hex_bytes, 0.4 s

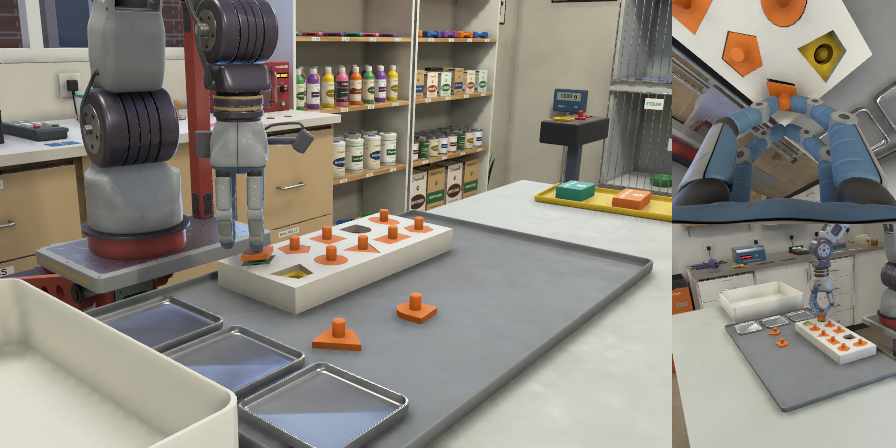R -116 245 809, 0 100 0, 9 0 -100, 9, tips 18 -11 146, 18 14 146, -18 7 144, -18 -5 144. Base. Camera 318, 0 27 96, 100 -1 0

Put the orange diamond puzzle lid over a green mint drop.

7FB7FB8297F985683BFFF80D8087F87F37F37F9800800800800800800800800800
